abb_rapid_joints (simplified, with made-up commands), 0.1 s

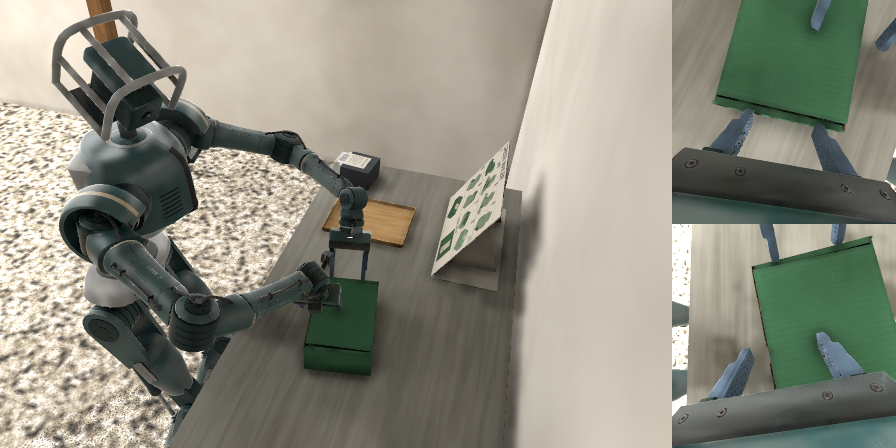R joints 83 39 -101 93 102 -52 -44, 484 -83 98, 2 47 -88, 100 0 2, 81. L joints 67 27 -76 74 90 -68 -48, 539 53 87, 1 -47 -88, -100 -2 1, 75. Torso joints 422. Base. Camera 625 -1062 1136, -9 78 -62, 99 13 2
T_ROB_R: MoveAbsJ [82.5,38.9,-100.5,92.9,101.9,-52.4,-43.7], v10, fine, tool0;
T_ROB_R: g_MoveTo 80.8;
T_ROB_L: MoveAbsJ [67.2,26.7,-76.3,73.9,90.5,-67.7,-47.9], v10, fine, tool0;
T_ROB_L: g_MoveTo 74.9;
Set_torso [421.6];
Set_base [0.0,0.0,0.0];

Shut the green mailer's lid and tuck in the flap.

T_ROB_R: MoveAbsJ [82.1,38.4,-100.5,92.0,102.6,-52.9,-44.3], v50, fine, tool0;
T_ROB_R: g_MoveTo 80.4;
T_ROB_L: MoveAbsJ [66.7,26.3,-77.2,73.7,89.0,-66.8,-47.4], v80, fine, tool0;
T_ROB_L: g_MoveTo 74.6;
Set_base [-0.1,0.0,0.0];
